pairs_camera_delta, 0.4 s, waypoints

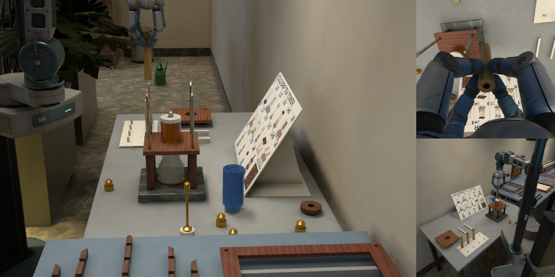R -175 -281 1656, 0 94 35, 73 -24 64, 15, tips 0 -16 156, 17 0 157, 0 17 157, -16 0 157. Base. Camera 1459, 0 -94 -35

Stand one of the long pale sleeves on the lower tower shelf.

position x=+6 y=+1 z=-49 rotation rx=+0.1 ry=+0.0 rz=+0.1 grip=-15 thumb thumb_x=+0 thumb_y=+11 thumb_z=-5 index index_x=-18 index_y=+0 index_z=-10 middle middle_x=+0 middle_y=-18 middle_z=-10 ring ring_x=+19 ring_y=+0 ring_z=-11 | base forward=+0 left=+0 turn_left=+0.0
